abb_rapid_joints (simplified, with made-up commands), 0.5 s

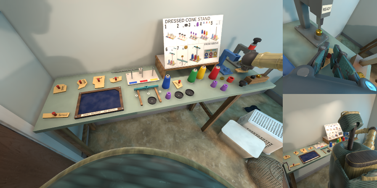R joints 119 50 33 78 51 46 95, 968 -670 863, 62 -54 -57, -65 -76 1, 15. Torso joints 512. Camera 129 10 1359, 66 10 -74, 15 -99 0
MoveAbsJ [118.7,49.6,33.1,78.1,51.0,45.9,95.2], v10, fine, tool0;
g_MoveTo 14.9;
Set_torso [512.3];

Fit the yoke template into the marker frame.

MoveAbsJ [134.0,61.8,29.5,99.7,44.1,40.8,84.0], v300, fine, tool0;
g_MoveTo 8.0;
